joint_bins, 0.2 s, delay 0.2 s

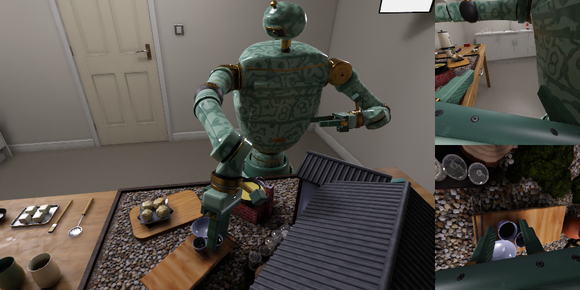R joints 109 22 -108 35 -114 82 -65, 756 -349 895, 31 -21 -93, 77 -52 37, 41. L joints 12 52 -15 138 -73 66 -99, 304 91 952, -16 -98 -7, -94 17 -28, 110. Torso joints 216. Camera 1129 -368 1348, -87 7 -49, 9 100 -3

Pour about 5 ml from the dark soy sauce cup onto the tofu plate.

128 127 128 127 128 128 127 96 128 128 128 128 128 128 128 255 128
